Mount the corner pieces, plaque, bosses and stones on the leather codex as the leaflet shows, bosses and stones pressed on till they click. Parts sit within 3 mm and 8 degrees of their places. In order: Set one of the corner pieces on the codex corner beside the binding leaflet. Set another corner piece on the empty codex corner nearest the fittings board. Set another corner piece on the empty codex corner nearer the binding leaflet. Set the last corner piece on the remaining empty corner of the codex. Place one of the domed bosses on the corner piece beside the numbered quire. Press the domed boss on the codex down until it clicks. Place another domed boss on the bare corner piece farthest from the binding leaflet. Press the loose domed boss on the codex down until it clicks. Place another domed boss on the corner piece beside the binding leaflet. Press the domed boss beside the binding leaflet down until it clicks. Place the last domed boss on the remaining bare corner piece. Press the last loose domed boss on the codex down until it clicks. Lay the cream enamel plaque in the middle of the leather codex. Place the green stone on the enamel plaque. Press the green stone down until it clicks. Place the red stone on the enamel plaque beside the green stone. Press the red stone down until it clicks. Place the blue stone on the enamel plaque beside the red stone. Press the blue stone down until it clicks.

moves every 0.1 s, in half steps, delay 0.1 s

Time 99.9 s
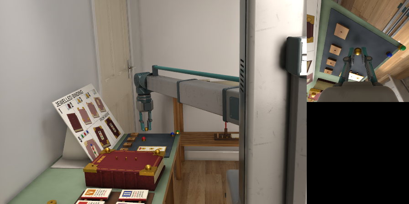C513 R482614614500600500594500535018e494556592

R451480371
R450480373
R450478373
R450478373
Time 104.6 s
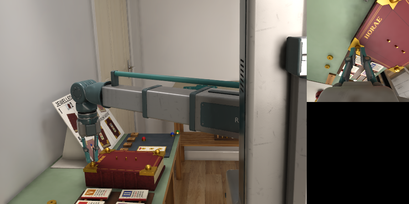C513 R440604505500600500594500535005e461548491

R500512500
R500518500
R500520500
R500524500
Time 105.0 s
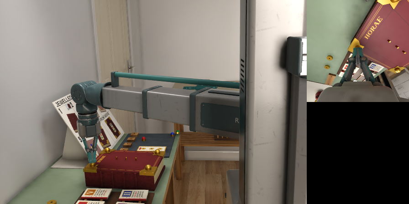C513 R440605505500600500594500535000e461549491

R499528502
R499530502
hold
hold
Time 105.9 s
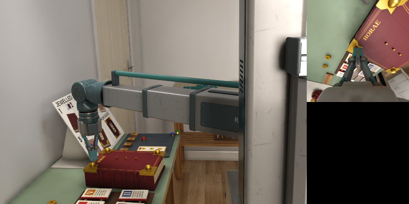C513 R442603508500600500591500542000e461548492

R583490610500450500540
R585504614500450500540
R587508615500452500540
R587508615500452500535
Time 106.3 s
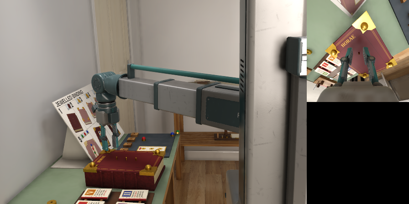C513 R456601526500600500575500566036e472545506

R589508616500452500500
R587512615501450498500
R587516615501450498500
R584528613500450500500
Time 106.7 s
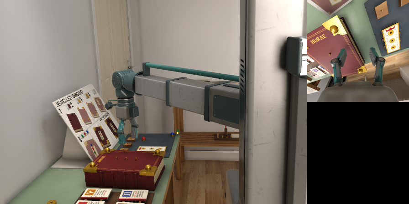C513 R470603545500600499554501584064e485547524

R581540609500452500500
R577552601500456500500
R567556590503462499500
R551554568503470499500
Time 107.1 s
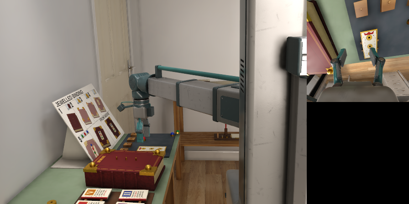C513 R484609563500600499529501596064e496552541

R533546544500478500500
R517534521500488500500
R506520509500494500500
hold
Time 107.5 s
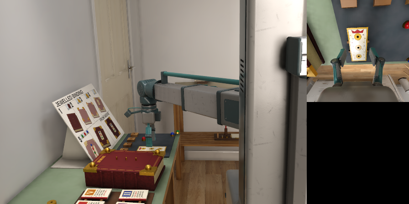C513 R489617571500600499517501599064e502559549

hold
R500502500
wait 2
R503514499
R503526499
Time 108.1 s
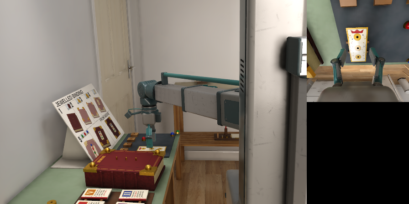C513 R490617571500600499517501599064e502560550

R503532499
R503528499
R500516500
R500508500
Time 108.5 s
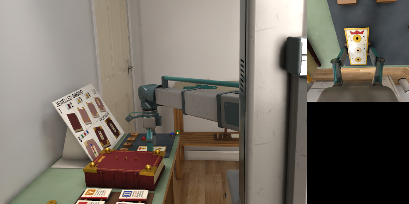C513 R490622571500600499517501599064e503564549

hold
hold
hold
R500500500501500498486
hold
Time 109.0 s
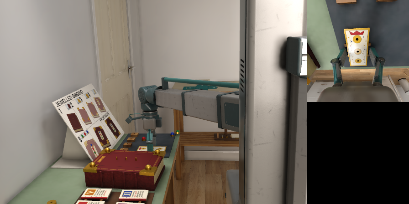C513 R490623571500600499517501599064e503565549

hold
hold
hold
hold
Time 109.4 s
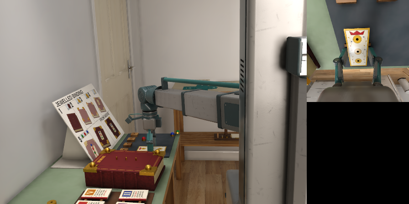C513 R490623571500600500517500599056e502565549

hold
R500500500500500500490
hold
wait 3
R500482500
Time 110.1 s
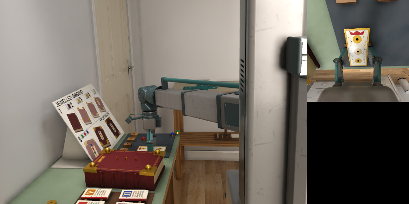C513 R490623571500600500517500599055e502565549

R499464494500502500500
R491436475
R481420449502504501500
R470418425
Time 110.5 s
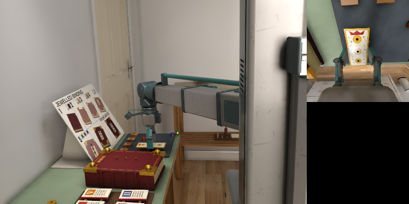C513 R489616569500600500517500598055e502560548

R465428407500504500500
R460446394
R455462386500504500500
R453478383499504502500
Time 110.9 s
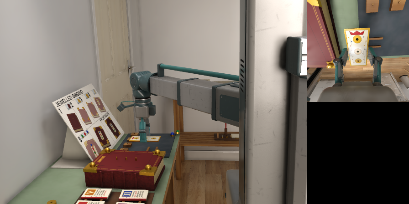C513 R483605553500600500519500598055e498550535

R453490380499504502500
R454496381499504502500
R453498383500504500500
R456498392
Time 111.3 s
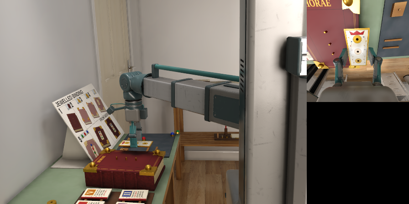C513 R475603533500600500522500598055e492547516

R462500405
R471504428498502499500
R481506449
R490508472499502502500
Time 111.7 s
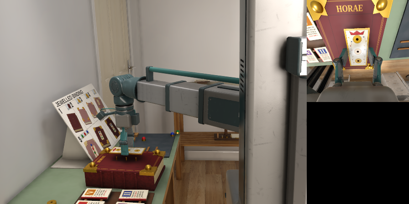C513 R469603518500600501523499597055e487548501

R496508488
hold
R500502500500500500500
hold
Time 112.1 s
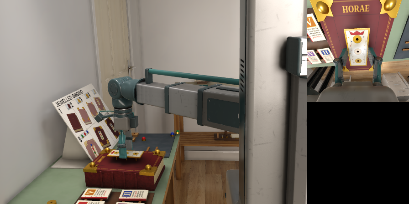C513 R468605515500600500524500597055e487549498

hold
R500502500
R500504500
R500508500
R500510500
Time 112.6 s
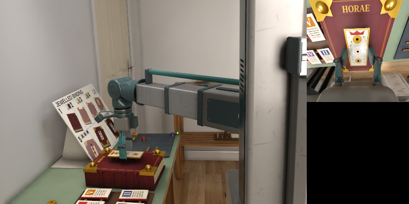C513 R468605515500600500524500597055e487549498

R500512500
R500512500
R500512500
R500512500
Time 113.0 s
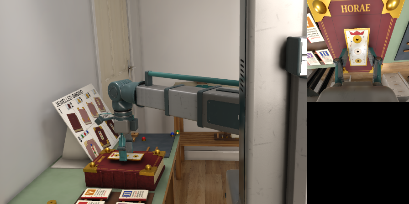C513 R468607515500600500524500597055e487551498

R500512500
R500510500
R500508500
hold
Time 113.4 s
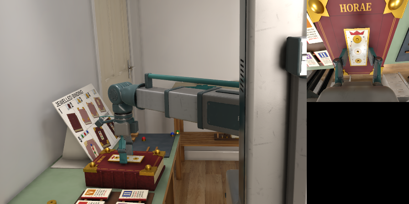C513 R468610515500600500524500597055e487553498

hold
hold
R500500500500500500510
R500500500500500500508
hold
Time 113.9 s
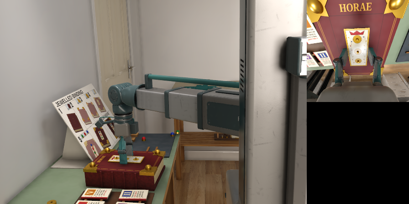C513 R468610515500600500524500597057e487553498

hold
R500496500
R502482504499496502500
R507466514496488502500
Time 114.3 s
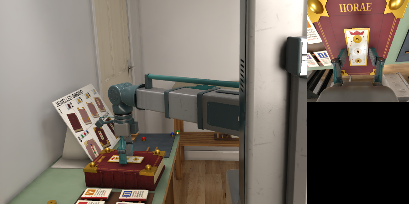C513 R468610515500600500524500597064e486553498

R521458545494480506500
R537464578493472507463
R552478606492470509500
R559490618492468509500
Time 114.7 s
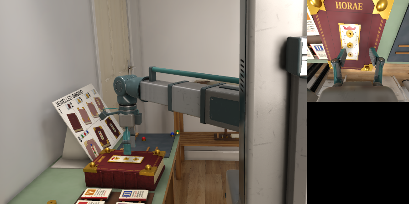C513 R472604524497600497512504599062e490548505

R561496622493468510500
R560500624493468510500
R561504625495468511500
R561508625495468511500
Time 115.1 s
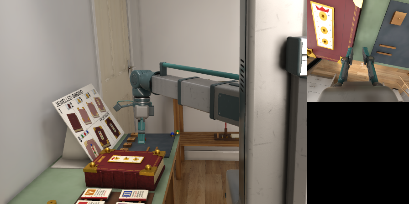C513 R482603544492599491493508599027e500547526

R562512623495468511500
R561512622495468511500
R561514622495468511500
R560514624497468512500
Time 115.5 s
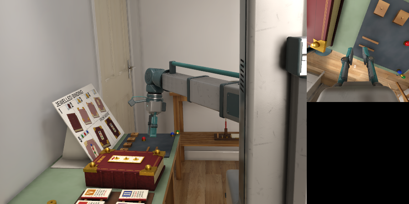C513 R492604565488598486474511596027e510549548

R560516624497468512500
R560514624496468514500
R561514622496468514500
R561514622497470515500
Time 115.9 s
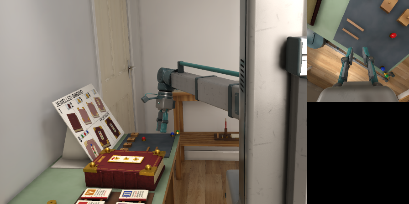C513 R502607585483597480455510589027e520552570

R561514622497470515500
R560514624499470516500
R560516624499470516500
R561516622500470514500
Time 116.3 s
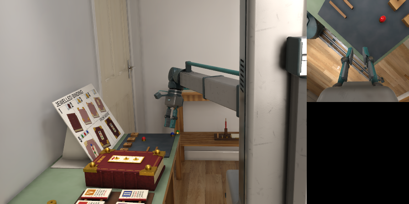C513 R512609606478595475440507579027e530555593

R556518614498474513500
R551518604499476512500
R537524578501482510500
R525526550500486507500
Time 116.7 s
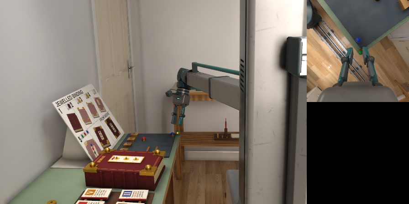C513 R522612625475592471428502569027e540559615

R512522522
R504516508501496503500
hold
hold
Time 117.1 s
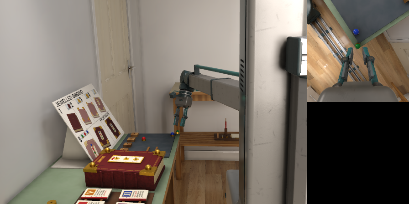C513 R524616630474592470424500565027e544563622

hold
hold
R497514498
R494526494
R491538489498498499500
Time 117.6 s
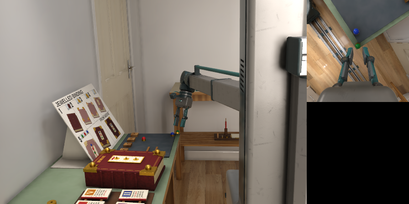C513 R524617629474592470424500565027e544563622

R489540488
R491534489
R491526492
hold
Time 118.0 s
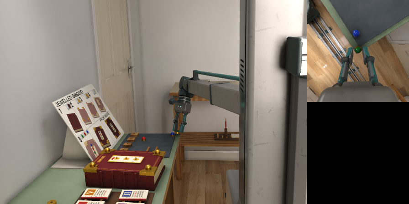C513 R522623627474592469424500565027e542569621

hold
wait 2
R500500500499500502488
hold
hold
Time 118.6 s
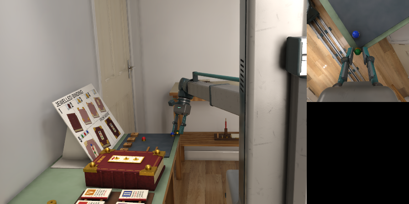C513 R522624627474591469424500565026e542571620

hold
hold
R500500500500500500495
hold
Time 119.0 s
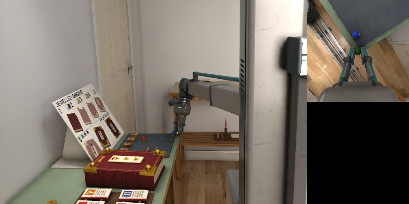C513 R522624627474591469424500565017e542571620

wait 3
R500482500501502498500
R497462493502502497490
R488444468504506493500
R474440435506510492500
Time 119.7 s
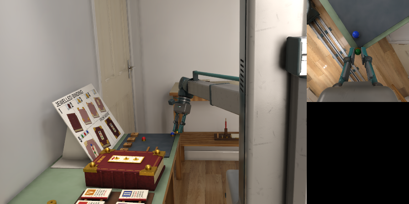C513 R522622627474592469424500565017e542568620

R463450404505514489500
R455464386506514487500
R452476377506514487500
R450480376505514489500
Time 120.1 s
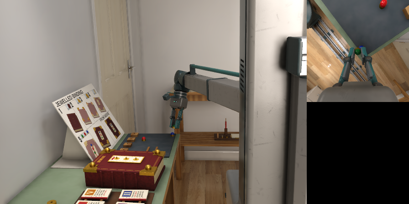C513 R517613614478594474429503570017e536559604

R450480376507514490500
R452480377507514490500
R450480376507514490500
R452480377505514489500
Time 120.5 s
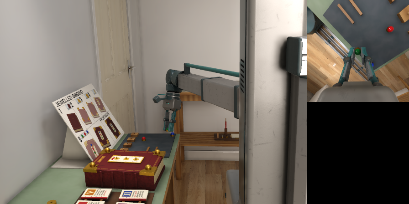C513 R508610593482596479435504576017e527555581

R452480377505514489500
R450480376507514490500
R450480376507514490500
R450480376508514491500
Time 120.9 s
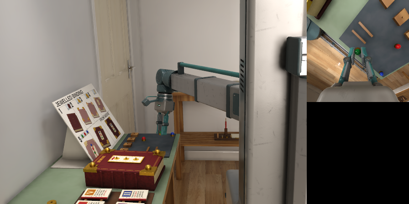C513 R500607572487598484442505581017e518552558

R451482379507514490500
R450484376507516490500
R450486376507516490500
R450488376508514491500
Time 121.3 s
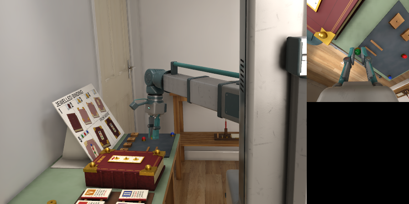C513 R492604551492599490449504586017e509548536

R450492376508514491500
R452494377508514491500
R455498384507512493500
R459500396506510494500
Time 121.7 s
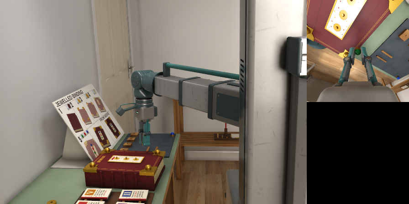C513 R483602530497600496457503590017e501547513

R467504420505510496500
R477508444504508498500
R488510468
R496510485501502498500
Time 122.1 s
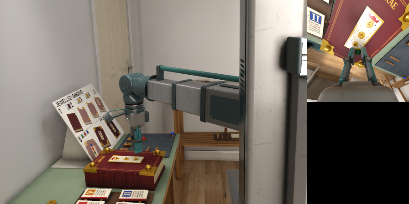C513 R477602515499600500463500593017e495547498

hold
hold
hold
hold
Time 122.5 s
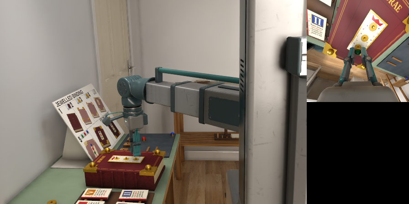C513 R477604513500600500464500593017e494548496

R500502500
R500506500
R500508500
R500510500
R500510500
R500512500
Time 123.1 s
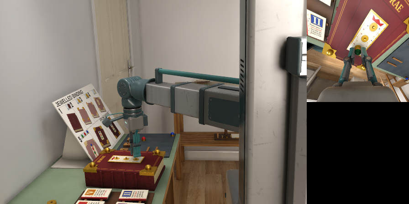C513 R477605513500600500464500593017e494549496

R500512500
R500512500
R500510500
hold
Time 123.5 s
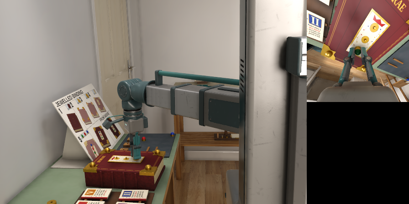C513 R477607513500600500464500593017e494551496

hold
hold
R500500500500500500510
hold
hold
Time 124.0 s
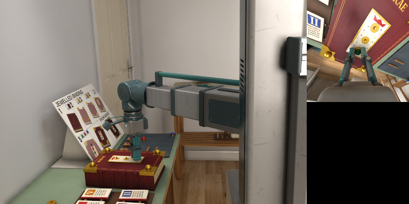C513 R477608513500600500464500593017e494551496

hold
hold
hold
R500498500
R500486500
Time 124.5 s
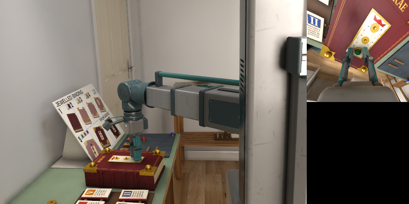C513 R477608513500600500464500593027e494551496

R500474500500500500473
R500472500
R500478500
hold
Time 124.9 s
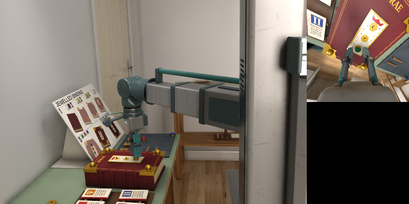C513 R477604513500600500464500593025e494549496

hold
R500506500
R500512500
R499516502
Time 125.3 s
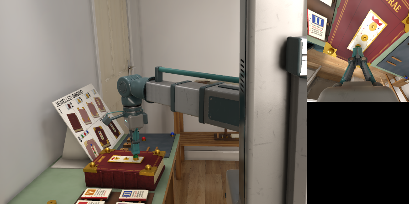C513 R477603513500600500464500593000e494548496

R500516500
R499520502
R500524500
hold
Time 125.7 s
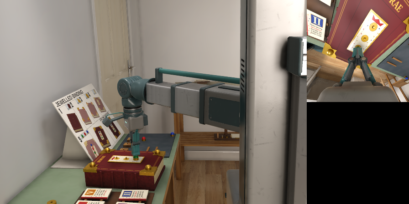C513 R477604513500600500464500593000e494549496

hold
R499502502
R499484509
R500472543
R502466583500500500527
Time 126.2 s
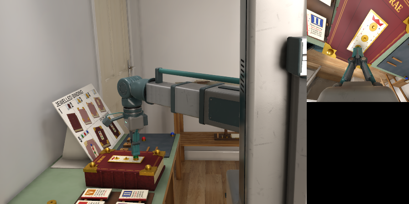C513 R477604514500600500464500593000e494548496

R504480618
R504498635
R505510638
R506514639
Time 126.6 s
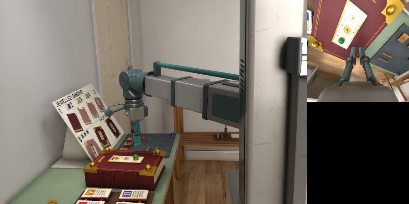C513 R477600530500600500464500593015e493545511

R505518638
R504520639
R505522638
R505524638
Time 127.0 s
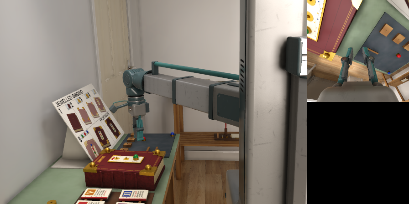C513 R478603553500600500464500593027e493547533

R505526638
R505526638
R505526638
R506526636
